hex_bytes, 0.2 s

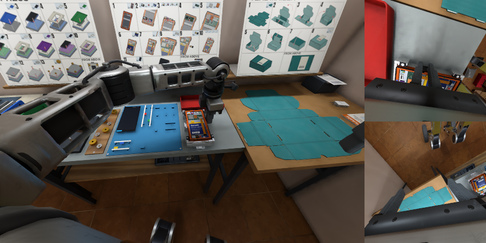R 317 161 98, 0 100 0, -97 0 26, 110. L 112 372 387, 4 100 1, 11 1 -99, 14. Base. Head 15 45. Camera 408, 0 71 71, 100 0 0

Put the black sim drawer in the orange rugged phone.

8008008008008008000007FC7FE802800800800E72800800800800800
